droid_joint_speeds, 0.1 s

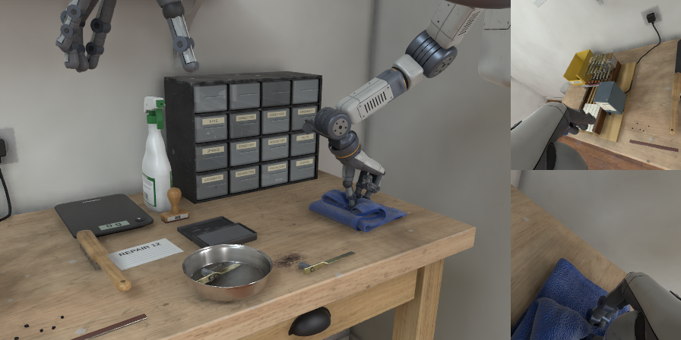R joints 17 45 -55 80 39 -96 170, 258 -341 37, 0 1 -100, -72 -69 -1, 3, tips 14 31 124, 24 48 125, 6 51 125, -10 43 56, -22 42 51. L joints 54 53 -40 105 52 -84 36, 511 242 384, 0 0 -100, -100 0 0, 96, tips 15 12 123, 21 -106 124, 4 -106 125, -13 -107 122, -28 -104 102. Torso joints 845. Camera 280 721 414, 20 -94 -28, -98 -21 1

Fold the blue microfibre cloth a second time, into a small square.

[0.00, 0.00, 0.00, 0.00, 0.00, 0.00, 0.00, 1.00, 0.000, 0.000, 0.000, 0.000, 0.000, 0.000, 0.000, 0.000, 0.000, 0.000, 0.000, 0.000, 0.000, 0.000, 0.000, 0.00, 0.00, 0.00, 0.00, 0.00, 0.00, 0.00, 0.00, 0.000, 0.000, 0.000, 0.000, 0.000, 0.000, 0.000, 0.000, 0.000, 0.000, 0.000, 0.000, 0.000, 0.000, 0.000, 0.000]
